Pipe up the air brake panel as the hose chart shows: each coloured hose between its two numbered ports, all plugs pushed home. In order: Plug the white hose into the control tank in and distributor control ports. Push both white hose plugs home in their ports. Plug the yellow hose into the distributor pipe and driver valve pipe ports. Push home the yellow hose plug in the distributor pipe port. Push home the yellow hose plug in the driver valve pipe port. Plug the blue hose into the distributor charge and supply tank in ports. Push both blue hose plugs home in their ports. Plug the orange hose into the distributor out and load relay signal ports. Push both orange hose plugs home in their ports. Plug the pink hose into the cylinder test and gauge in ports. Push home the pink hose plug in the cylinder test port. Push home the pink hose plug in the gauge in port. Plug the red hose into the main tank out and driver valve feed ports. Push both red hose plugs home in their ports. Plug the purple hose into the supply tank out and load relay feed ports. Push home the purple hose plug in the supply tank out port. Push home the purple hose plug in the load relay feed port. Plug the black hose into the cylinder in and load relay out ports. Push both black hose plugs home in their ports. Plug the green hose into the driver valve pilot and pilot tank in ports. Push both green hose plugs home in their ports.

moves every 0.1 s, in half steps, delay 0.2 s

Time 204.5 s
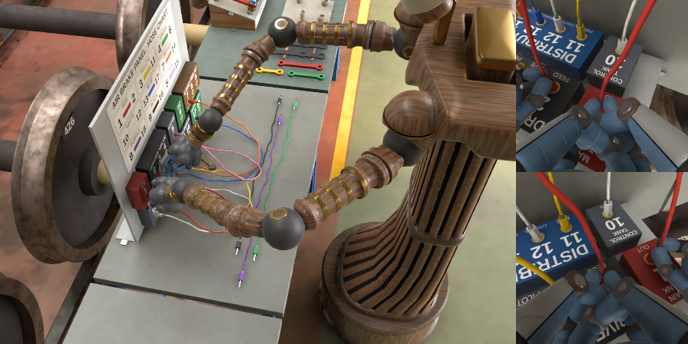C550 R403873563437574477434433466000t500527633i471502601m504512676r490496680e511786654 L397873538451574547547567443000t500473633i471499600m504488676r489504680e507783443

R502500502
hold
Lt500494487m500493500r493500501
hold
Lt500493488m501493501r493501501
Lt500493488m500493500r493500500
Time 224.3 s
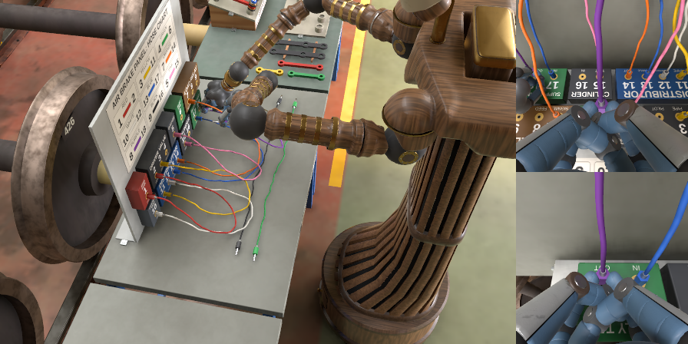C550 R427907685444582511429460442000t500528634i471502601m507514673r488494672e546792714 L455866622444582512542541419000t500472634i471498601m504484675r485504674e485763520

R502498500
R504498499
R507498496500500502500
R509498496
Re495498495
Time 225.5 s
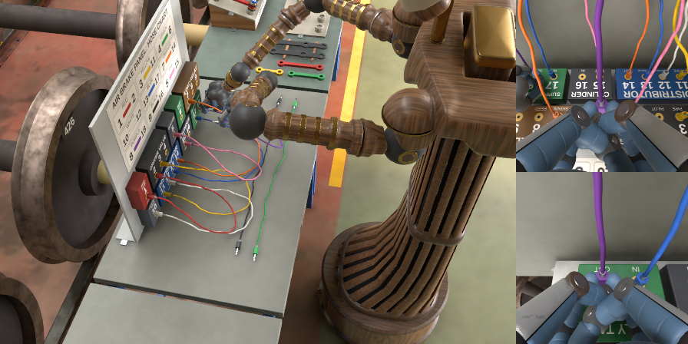C550 R428907685444582511430459442000t500528634i471502601m505516674r486496674e547792715 L455867622444582512542541419000t500472634i470498601m504484675r485504674e485763520

hold
Rt500506488m494493495r507507495
Rm499507500r493501500
Rt500506487
R503498497m499507500r493501500
Rm499507500r493501500
Rm498505503r493502503
Rm497501502r497502503
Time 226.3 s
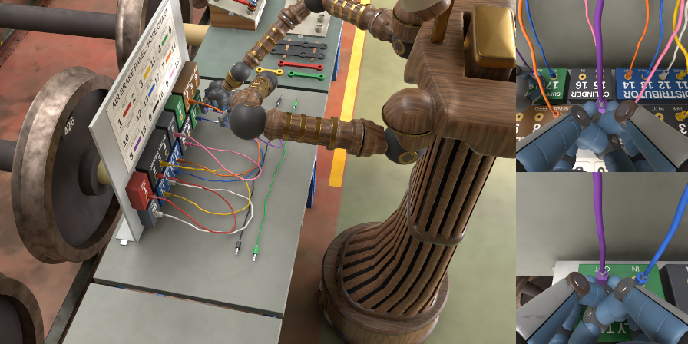C550 R428907685444582511430459442000t500528634i471502601m504522674r479497674e547792715 L455866622444582512542541419000t500472634i471498601m504484675r485504674e485763520

Rm498497501r502502502
Rm498497502r502501502
Rr501501502
Rm499501502
hold
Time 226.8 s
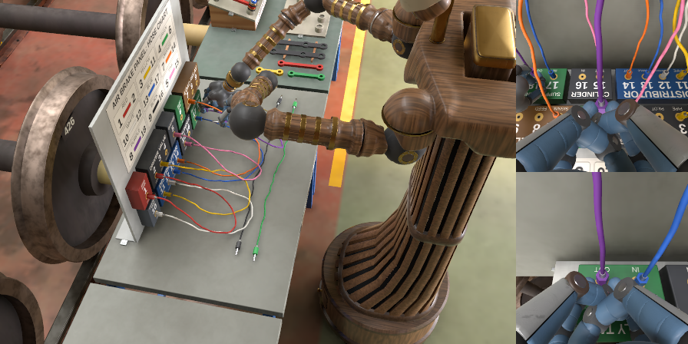C550 R428907684444582511430459442000t500528635i471502601m501524676r476499677e547792715 L455867622444582512542541419000t500472635i471498600m504484675r485504674e485763520

hold
R517498494
R533498491502502500500
R533500491
R525500495500502500500t500507487
R515498495500502500500
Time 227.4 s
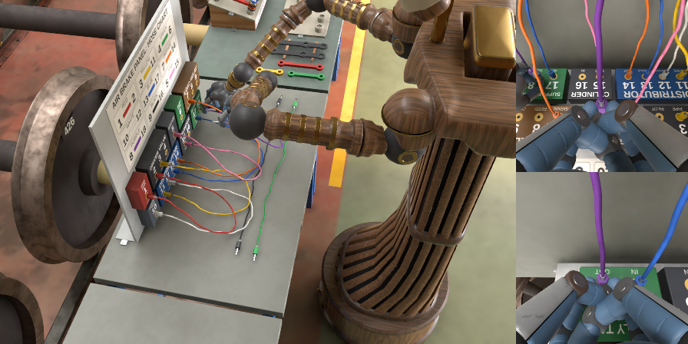C550 R431907684444582511429459442000t500528634i471502600m500525678r475500678e549792717 L455867622444582512542541419000t500472634i470498601m504484675r485504674e485763520

hold
hold
hold
R502498500m500493500r507500500
hold
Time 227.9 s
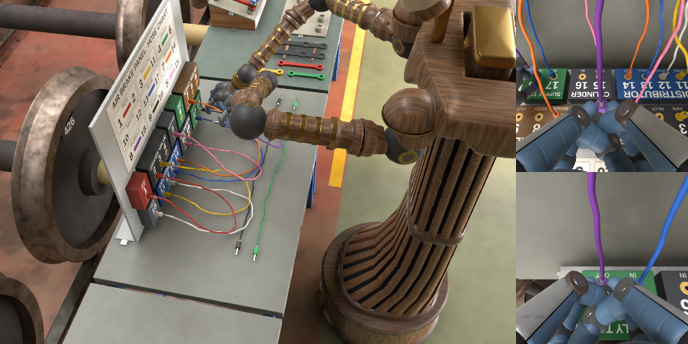C550 R435907683444582512429460443000t500528635i471502600m500525678r475500678e551793718 L455867622444582512542541419000t500472634i471498601m504484675r485504674e485763520

Rm500491499r507500500
Rt500507486m500489496r507500499
Rm500488495r507500499
Rt500506487m500488494r507500499
Rm500488494r507500499
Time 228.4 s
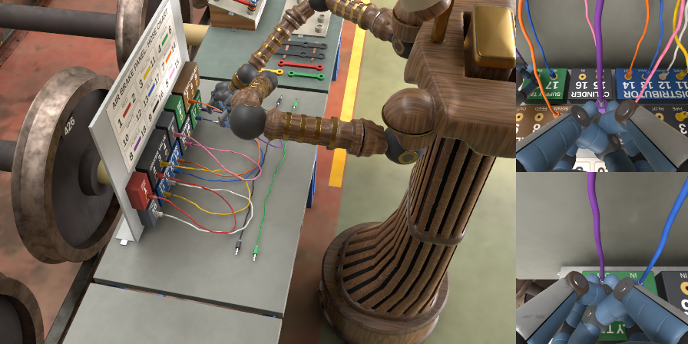C550 R435907683444582512429460443000t500528634i471502600m500517678r483500679e551793718 L455867622444582512542541419000t500472635i470498600m504484675r485504674e485763520

Rm500488494r505500500
Rt500507488m499488494
Rm499488494r503500499
hold
hold
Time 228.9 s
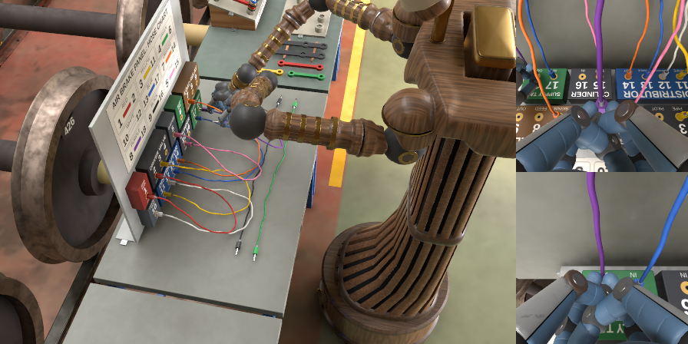C550 R435907683444582512429459443000t500527634i471501600m501514677r487500680e551793718 L455867622444582512542541419000t500472634i471498601m504484675r485504674e485763520

Rt500507487
R496498499
R488498501
R484496501m499488494e480496484
R480494502m497488494
R478494505m496488494r501504501
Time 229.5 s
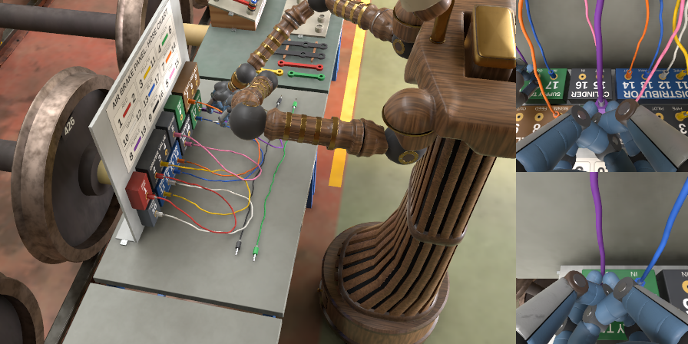C550 R433907684444582512429460443000t500527633i471502601m502512676r490498679e551793717 L455866622444582512542541419000t500472635i471498600m504484675r485504674e485763520

R479494507t500507488r498510502
R479494508r494511504
R477494509t500507487r488511506
R477494507r484511508
R477494505t500507487r485511507
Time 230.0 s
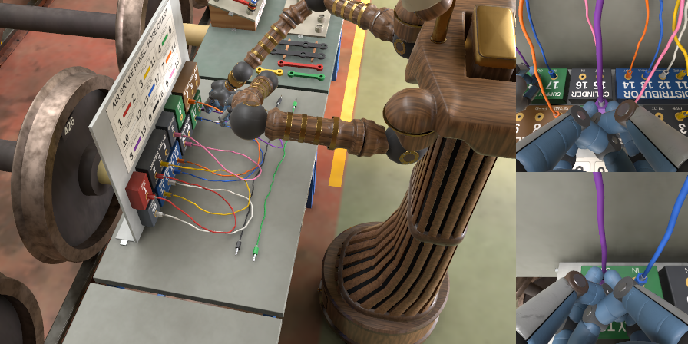C550 R430906685444582512428460443000t500527632i471501601m507510674r493494677e548791715 L455866622444582512542541419000t500472634i471498601m504484675r485504674e485763521

R476496503
R480500502
Rt500508489r498510500
R491500504r497511501
R500500502t500507487r496511502
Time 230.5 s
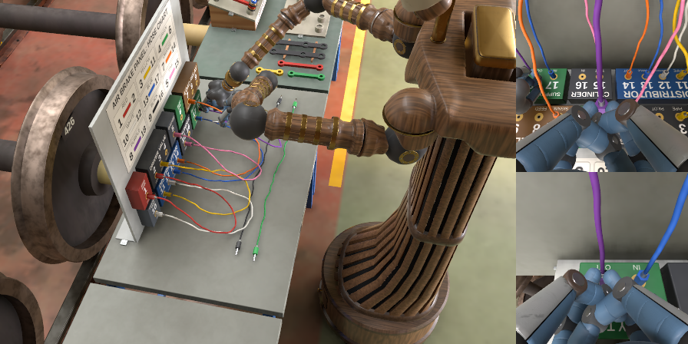C550 R428906685445582512428460443000t500526632i471501600m506510675r491494678e546791714 L455867622444582512542541419000t500472634i471498600m504484675r485504674e485763521

R512500498r495511503
R510500498r495511503
Rt500507488r497511502
hold
R500498498
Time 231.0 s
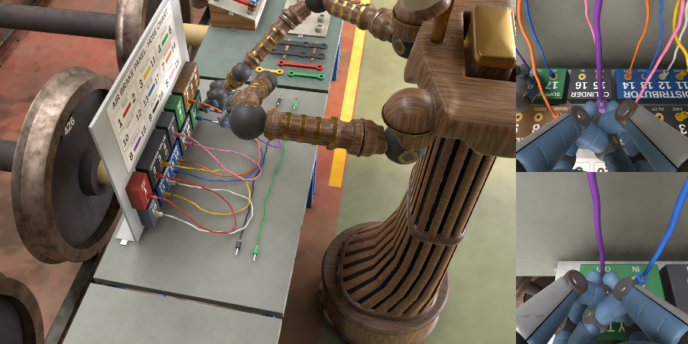C550 R429906684444582512429460443000t500527632i471501600m503513677r488498680e548792715 L455867622444582512542540419000t500472634i470498600m504484675r485504674e485763520

hold
Rt500507487m500507501r493500501
hold
hold
Rm500507500r493500500
Rt500506487m499507500r493500500
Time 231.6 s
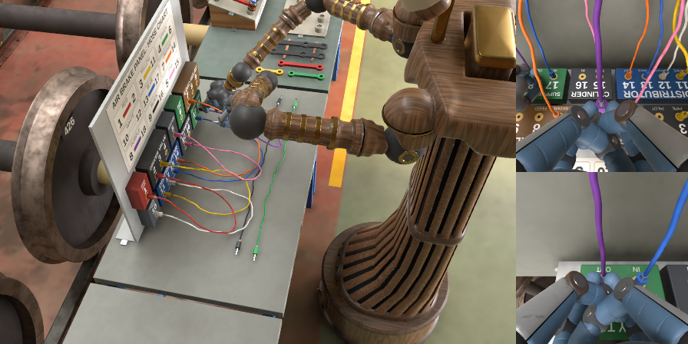C550 R429907685444582512428460443000t500527632i471502601m503516677r484499681e548792715 L455867622444582512542541419000t500472634i471498601m504484675r485504674e485763520

Rt500506488m497507500
Rt500507488m496507500
Rt500507488m495507500
Rm498508502r499500499
Rm500504503r498501498
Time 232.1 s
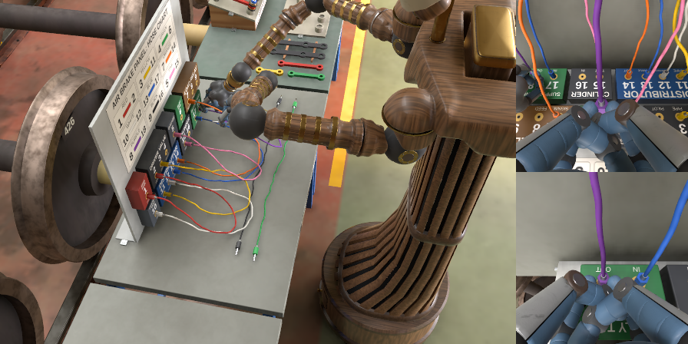C550 R429907685444582512429460443000t500527635i471501600m502523675r475499681e548792715 L455867622444582512542541419000t500472635i471498600m504484675r485504674e485763520

Rm501500503
Rm501498502
hold
R511490496e496492499
R525474495e504482507
R543460493e521472522 Le499502506
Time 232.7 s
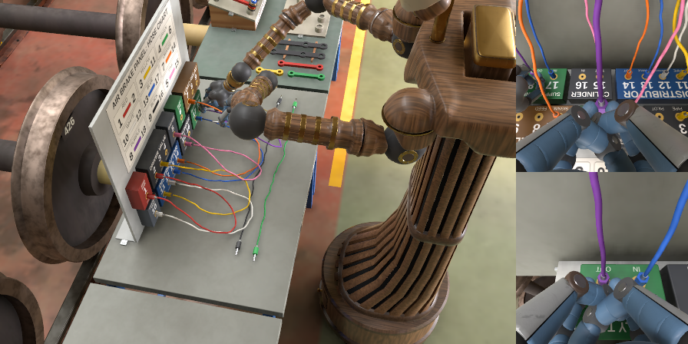C550 R429907685444582512429460443000t500528634i471502600m500527679r473500679e548792715 L455867622444582512542541419000t500472634i471498601m504484675r485504674e485763520

R564448493e535464529
R580450491e544462534 L502498512
R586454492e550464534 L501496535499500496500e499506515
R586456502e554464533 L496492560499500494500e504510556
R587462514e560466534 L495494583497500495500e508516578
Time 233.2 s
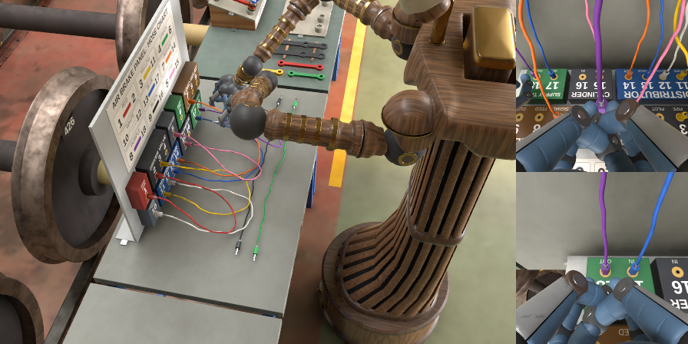C550 R443896683444582512429459443000t500528636i471501600m500527679r473500679e557783723 L455867623444582512542541419000t500472635i471498600m504484675r485504674e485764521

R577462535e564460531 L496488597498500492500e512520585
R567464555e567456529 L497488599500500492500e516524586
R553464568e564452523 L490490598500500492500e521530590
R541466579e557450517 L484494596498500492500e527538590
R532470585e549450510 L469504586499500494500e531542589
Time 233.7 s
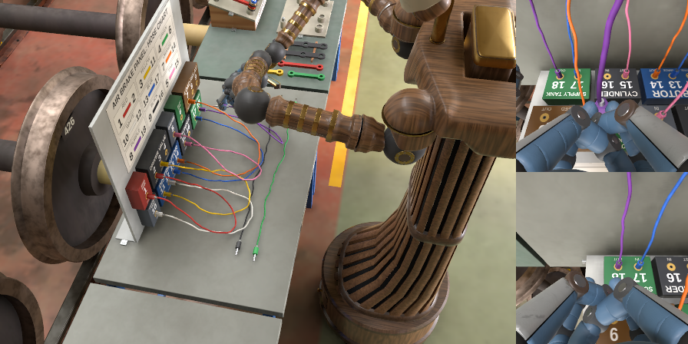C550 R465885691443582512429459443000t500528634i471502600m500527679r473500679e577772733 L454865647450586510545536418000t500472634i471498601m504484675r485504674e488767542

R529472586e544452505 L450518574501500496500
R526472576e535456501 L440526554
R522476567e531466502 L439528531
R517480552e530492506 L448524515
R513486534e524506507 L464518504
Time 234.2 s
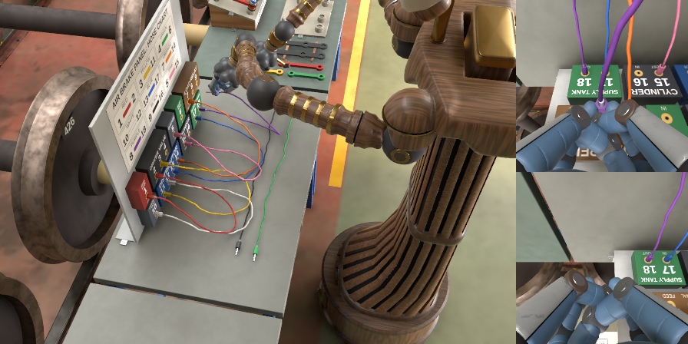C550 R474877714444582512429459443000t500528636i471501600m500527679r473500679e592758736 L443868670456590508548531418000t500472634i471498601m504484675r485504674e496778565

R510492518e509504502 L482508500
R505494505e498502500 L493500495
hold
hold
L502498498
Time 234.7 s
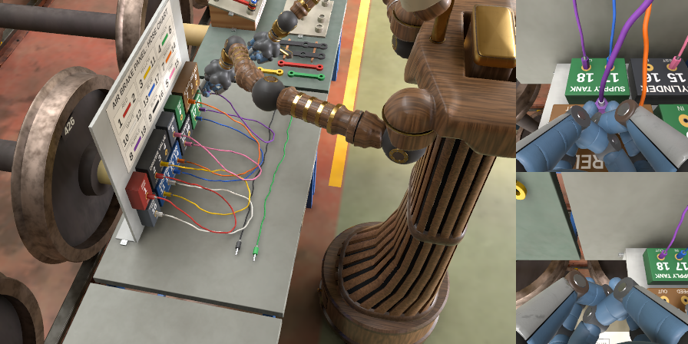C550 R477874723444582512429460443000t500528635i471502600m500527679r473500679e599756738 L434873673456589509547532418000t500472635i470498600m504484675r485504674e499784570

hold
hold
L499498496501502504500
L495500497502504510500
L493500497502504512500
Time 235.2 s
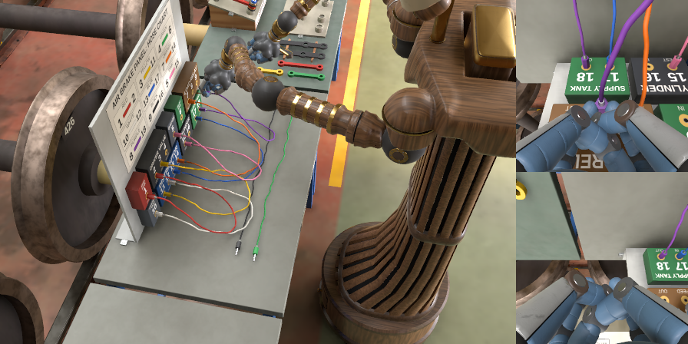C550 R476874723444582512429460443000t500528634i471502600m500527679r473500679e599756738 L434873673455589509547532418000t500472634i471498601m504484675r485504674e499784570

L494498499502502510500
L496498499504502507500
L498500498504502507500
L495498497
L494498499
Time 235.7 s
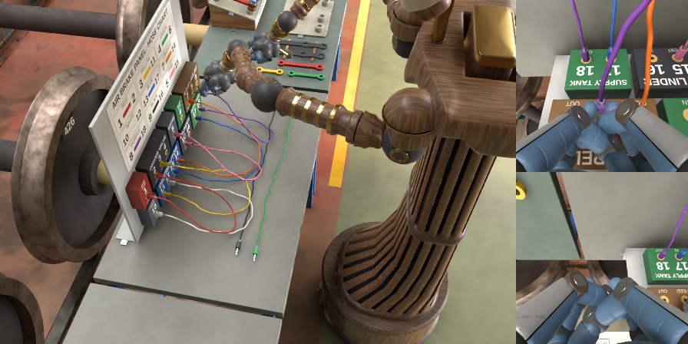C550 R476874723444582512429460443000t500528635i471502600m500527679r473500679e599756738 L432873674448585513541538417000t500472635i471498600m504484675r485504674e498784568

L492498500
L490498500
L488496501
L485496499
L485498499
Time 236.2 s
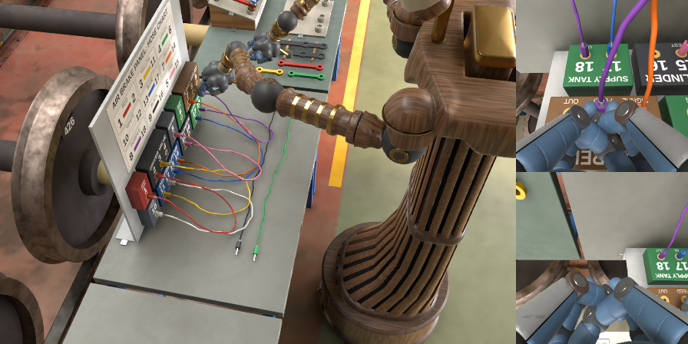C550 R476874723444582512429460443000t500528634i471502600m500527679r473500679e599756738 L429873674447584513540539417000t500472634i471498601m504484675r485504674e498785569

L484498499
L487496497
L489494494
L489494496
L496496499
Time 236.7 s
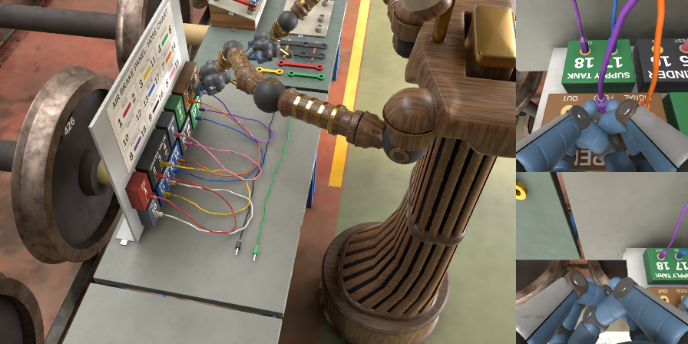C550 R477874723444582512429460443000t500528636i471502600m500527679r473500679e599756738 L426873675447584513541539417000t500472634i471498600m506486673r488508671e499786571

L498496500
hold
L497498497
L497500497
L499500496500500502500
